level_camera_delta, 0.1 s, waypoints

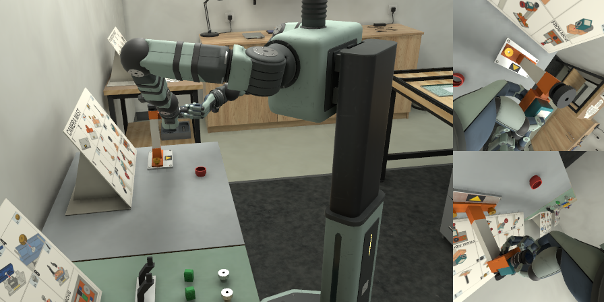R -167 525 1483, -99 -5 -11, 9 31 -95, 13, tips 14 22 105, 13 57 105, 6 37 53, -8 36 47. L -217 529 1475, -4 0 100, 3 -100 0, 33, tips 12 -14 104, 20 -59 106, 4 -60 105, -8 -37 47. Base. Camera 710, -1 42 91, 100 3 0

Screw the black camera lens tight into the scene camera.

R500500500500500500503t500497500i500502500m500500500r500500500 L500500500500500500486t503465488i498519494m500517494r500500500 B500500500
